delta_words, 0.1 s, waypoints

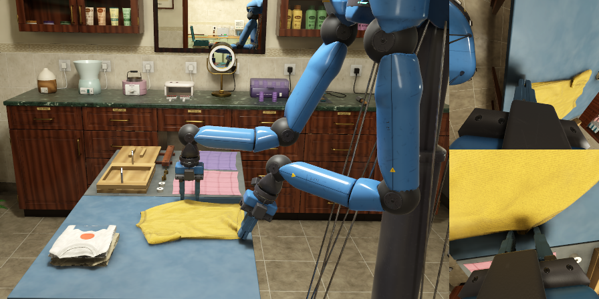R -110 622 1434, 0 100 0, -100 0 -2, 40. L 66 618 1170, -42 91 -1, -91 -42 -1, 2. Base. Camera 644, 1 30 95, 100 -2 0

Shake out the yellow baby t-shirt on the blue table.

R right 0 tipleft 1 close 3 L up 1 tipleft 1 close 2
